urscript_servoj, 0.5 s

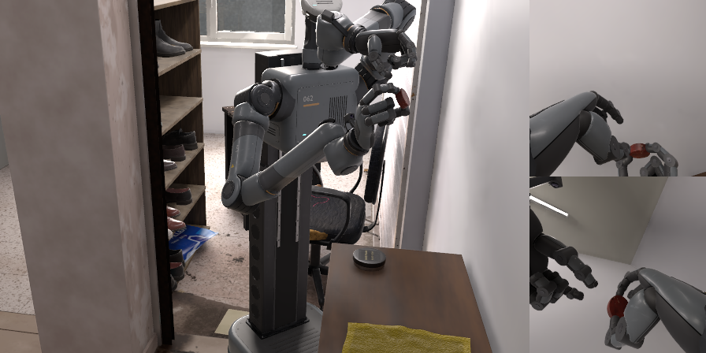R joints 27 30 -4 115 111 22 -12, 654 -202 1368, 64 58 50, 27 -78 56, 20, tips 18 21 108, 26 72 109, 6 45 63, -14 43 56. L joints 144 20 -103 82 71 -84 150, 604 -174 1416, 78 -24 -59, -54 -74 -41, 21, tips 16 -20 124, 26 -72 125, 6 -44 75, -13 -40 66. Torso joints 689. Camera 1450 -1014 1631, -79 48 -37, 51 86 1
servoj([0.4660, 0.5247, -0.0655, 2.0129, 1.9369, 0.3877, -0.2150]) # right
rq_move(201) # right
set_thumb([0.018, 0.021, 0.108]) # right
set_index([0.026, 0.072, 0.109]) # right
set_middle([0.006, 0.045, 0.063]) # right
set_ring([-0.014, 0.043, 0.056]) # right
servoj([2.5084, 0.3545, -1.7989, 1.4351, 1.2339, -1.4717, 2.6189]) # left
rq_move(200) # left
set_thumb([0.016, -0.020, 0.124]) # left
set_index([0.026, -0.072, 0.125]) # left
set_middle([0.006, -0.044, 0.075]) # left
set_ring([-0.013, -0.040, 0.066]) # left
set_torso([0.689])

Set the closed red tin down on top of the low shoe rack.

servoj([0.3931, 0.9860, -0.0841, 2.0053, 2.3469, 0.2738, -0.3135]) # right
rq_move(241) # right
set_thumb([0.020, 0.036, 0.102]) # right
set_index([0.025, 0.058, 0.103]) # right
set_ring([-0.014, 0.043, 0.057]) # right
rq_move(201) # left
set_thumb([0.016, -0.021, 0.124]) # left
set_index([0.026, -0.071, 0.125]) # left
